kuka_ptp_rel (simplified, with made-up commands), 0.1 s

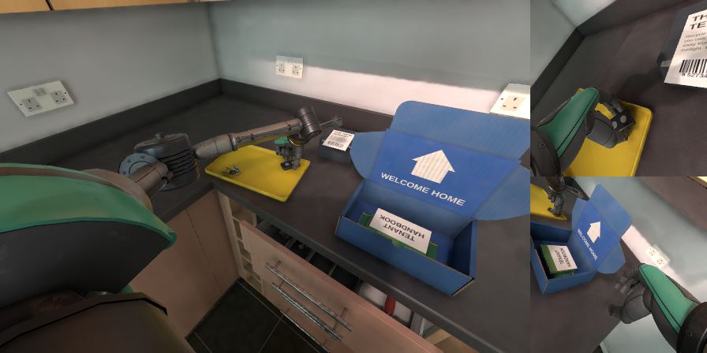R joints 77 79 -68 116 90 -45 1, 506 -231 177, 20 16 -97, 78 57 25, 30, tips 15 25 124, 21 69 125, 4 70 126, -13 70 121, -28 72 110. L joints 67 46 -66 78 34 -88 87, 604 363 20, -1 0 -100, -53 -85 0, 32, tips 15 -22 124, 23 -69 125, 6 -70 125, -9 -41 58, -21 -39 53. Torso joints 302. Base. Head 38 37. Camera 98 54 457, 58 50 -65, 62 -78 -4

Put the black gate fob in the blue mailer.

L: PTP_REL {A1 0.40, A2 0.19, A3 0.33, A4 0.51, A5 0.20, A6 -0.75, A7 -0.29}
L: GRIP(17.5)
L: SET_ring({ring_x -0.9, ring_y -0.7, ring_z -1.4})
L: SET_little({little_x -0.4, little_y -1.0, little_z -0.7})
